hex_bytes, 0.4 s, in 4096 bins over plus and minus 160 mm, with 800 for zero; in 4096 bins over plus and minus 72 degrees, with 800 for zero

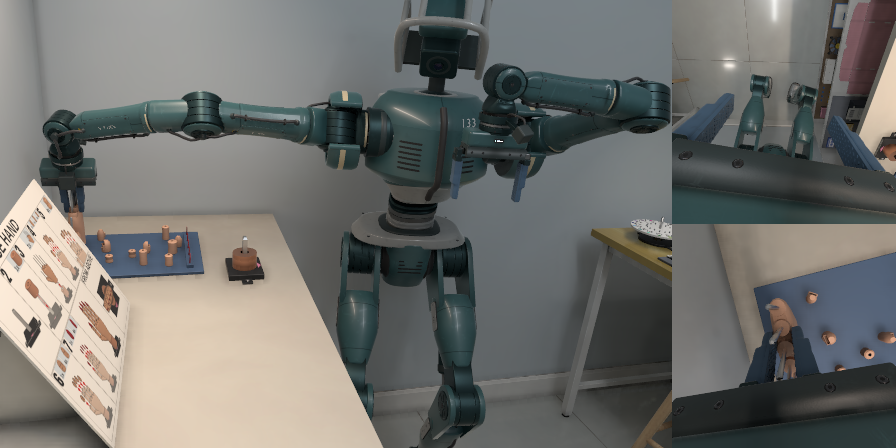R -579 473 1286, -8 95 30, 96 0 27, 20. L 309 306 1060, 0 100 0, -100 0 -6, 110. Base. Camera 586, 3 34 94, 100 -7 0

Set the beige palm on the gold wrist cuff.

7C89F05DD800800800FFC800800800800800800000800800800
